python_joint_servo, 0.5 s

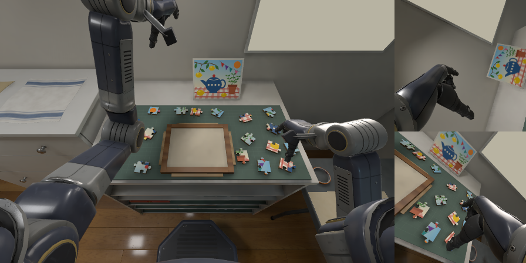R joints 84 37 -67 128 40 -97 12, 394 -298 136, 0 0 -100, 100 0 0, 72, tips 15 -12 123, 16 105 124, 6 44 74, -10 40 66, -21 39 60. L joints -3 69 -10 91 11 -92 -24, 629 96 403, 58 17 -80, -71 59 -39, 72, tips 15 12 123, 15 -105 124, 6 -44 75, -9 -40 66, -22 -39 60. Torso joints 614. Base. Head 0 54. Camera 106 -2 606, 59 0 -81, 0 -100 0
right.servo_j([1.462, 0.645, -1.161, 2.241, 0.691, -1.695, 0.206])
right.gripper.move(0.072)
right.move_thumb(0.015, -0.012, 0.123)
right.move_index(0.016, 0.105, 0.124)
right.move_middle(0.006, 0.044, 0.074)
right.move_ring(-0.010, 0.040, 0.066)
right.move_little(-0.021, 0.039, 0.060)
left.servo_j([-0.049, 1.204, -0.182, 1.586, 0.188, -1.607, -0.416])
left.gripper.move(0.072)
left.move_thumb(0.015, 0.012, 0.123)
left.move_index(0.015, -0.105, 0.124)
left.move_middle(0.006, -0.044, 0.075)
left.move_ring(-0.009, -0.040, 0.066)
left.move_little(-0.022, -0.039, 0.060)
torso.move(0.614)
base.move(0.000, 0.000, 0.000)
head.move(-0.002, 0.942)

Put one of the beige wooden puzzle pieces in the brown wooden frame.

right.servo_j([1.465, 0.641, -1.164, 2.241, 0.688, -1.694, 0.203])
right.move_index(0.016, 0.106, 0.124)
left.servo_j([0.393, 1.265, -0.597, 1.488, 0.781, -1.470, -0.487])
left.move_index(0.015, -0.106, 0.124)
left.move_little(-0.021, -0.039, 0.060)
torso.move(0.615)
